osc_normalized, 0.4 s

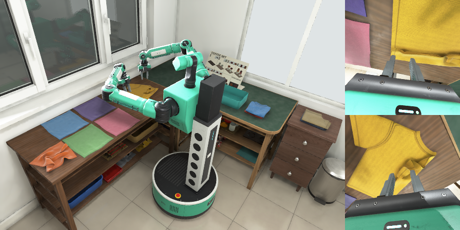R 671 -181 897, -8 4 -100, -47 -88 1, 38. L 623 59 873, -34 -6 -94, 18 -98 0, 35. Base. Camera -759 1210 1963, 49 -63 -60, -76 -64 5

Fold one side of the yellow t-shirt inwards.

[-0.112, -0.019, -0.048, -0.023, -0.051, -0.405, 0.26, 0.000, -0.002, 0.000, 0.000, 0.000, 0.000, 0.37, 0.000, 0.000, 0.000]
